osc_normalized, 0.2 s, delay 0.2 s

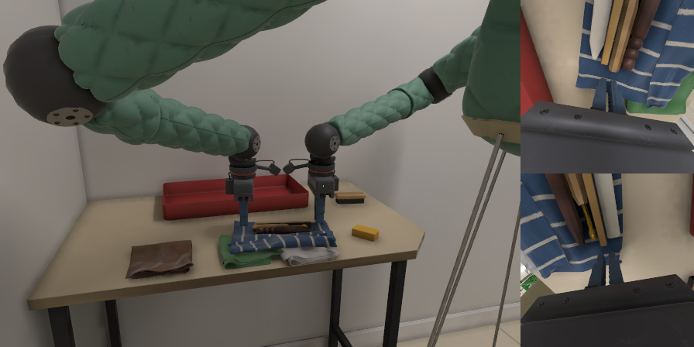R 537 -13 31, 0 0 -100, 80 -59 0, 7. L 650 156 32, 0 0 -100, -80 60 0, 6. Base. Camera -55 697 417, 73 -62 -28, -65 -76 0

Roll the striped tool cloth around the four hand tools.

[0.009, -0.039, 0.039, 0.001, 0.000, -0.035, 0.56, 0.095, -0.027, 0.036, -0.002, 0.002, -0.024, 0.56, 0.000, 0.000, 0.000]
